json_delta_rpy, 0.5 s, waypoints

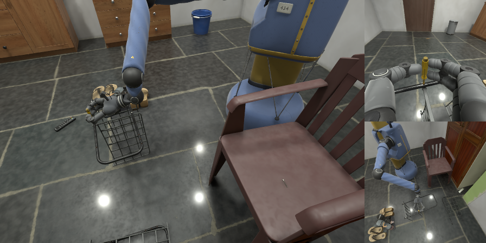R 908 -750 456, 51 -79 -33, -84 -55 1, 9, tips 0 -18 158, 15 13 160, -15 14 160. Camera 1306 -8 1090, -62 -34 -71, -46 89 -2

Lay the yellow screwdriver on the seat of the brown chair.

{"arm": {"position": {"x": 0.1, "y": -1.1, "z": 9.3}, "rotation": {"roll": 0.0, "pitch": -0.1, "yaw": 0.0}, "grip": 0.00, "thumb": {"thumb_x": 0.0, "thumb_y": 2.8, "thumb_z": -1.2}, "index": {"index_x": 0.0, "index_y": -1.8, "index_z": -0.9}, "middle": {"middle_x": 0.0, "middle_y": -2.2, "middle_z": -0.9}}}
